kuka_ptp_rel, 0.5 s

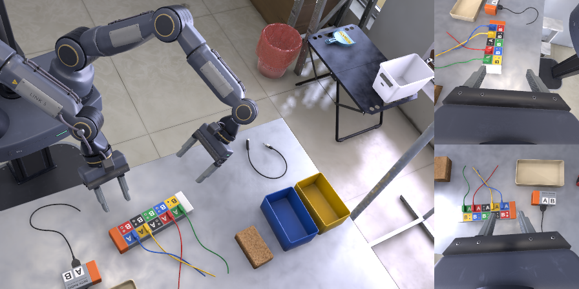R joints -55 44 -27 87 -29 37 53, 561 46 162, 57 0 -82, -1 -100 0, 50. L joints 28 44 12 61 17 85 -113, 556 286 123, -1 -73 -68, -100 1 -1, 90. Torso joints 540. Camera 1049 -196 1236, -38 44 -82, 59 79 15

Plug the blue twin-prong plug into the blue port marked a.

END
